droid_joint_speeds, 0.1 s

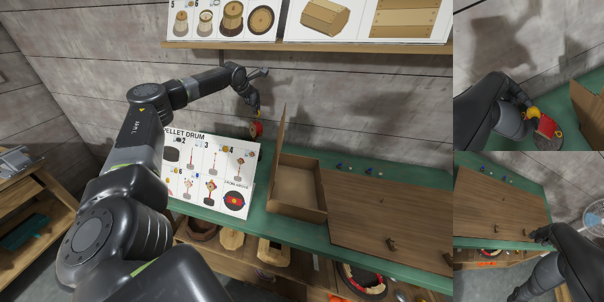R joints 84 54 -61 128 65 -98 66, 420 -195 277, 0 0 -100, 100 0 0, 96, tips 15 -12 123, 21 106 124, 4 106 125, -13 107 122, -28 104 102. L joints 110 61 -105 65 91 -52 38, 621 484 281, 18 -29 -94, -89 -45 -3, 9, tips 15 -29 124, 16 -62 126, 7 -44 65, -10 -42 57, -22 -41 52. Torso joints 319. Base. Head 48 38. Camera 61 66 602, 51 58 -63, 74 -67 -2

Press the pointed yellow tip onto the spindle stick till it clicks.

[0.00, 0.00, 0.00, 0.01, 0.00, -0.01, 0.01, 0.00, 0.000, 0.000, 0.000, 0.000, 0.000, 0.000, 0.000, 0.000, 0.000, 0.000, 0.000, 0.000, 0.000, 0.000, 0.000, -0.12, -0.02, 0.06, -0.15, 0.15, 0.07, -0.22, 1.00, 0.000, 0.000, 0.000, 0.000, 0.000, 0.000, 0.000, 0.000, 0.000, 0.000, 0.000, 0.000, 0.000, 0.000, 0.000, 0.000, 0.000, 0.000, 0.00, 0.00, 0.00]
